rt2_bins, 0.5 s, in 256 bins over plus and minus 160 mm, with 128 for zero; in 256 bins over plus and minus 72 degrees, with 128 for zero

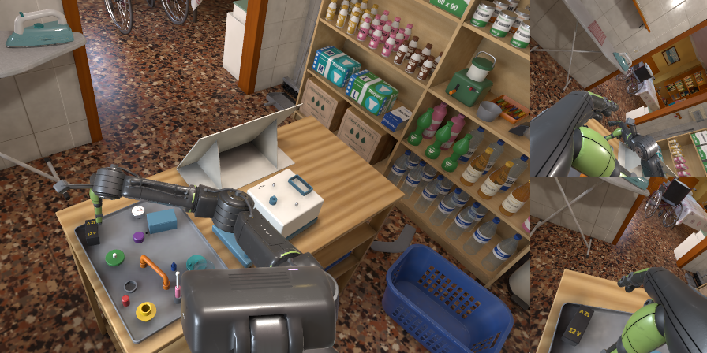R 678 -146 161, 10 13 -99, 86 -50 2, 96, tips 15 -12 123, 24 105 124, 6 106 125, -10 40 66, -21 39 60. L 483 163 432, 7 -100 0, -97 -7 25, 96, tips 15 12 123, 21 -106 124, 4 -106 125, -13 -107 122, -28 -104 102. Base. Camera -40 173 1060, 37 -60 -71, -75 -65 15

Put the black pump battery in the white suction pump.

0 132 136 105 128 128 128 11 128 137 130 128 121 130 129 123 128 128 128 127 128 128 127 128 128 128 128 128 128 0 128 128 128 128 128 128 128 128 128 128 128 128 128 128 128 128 128 128
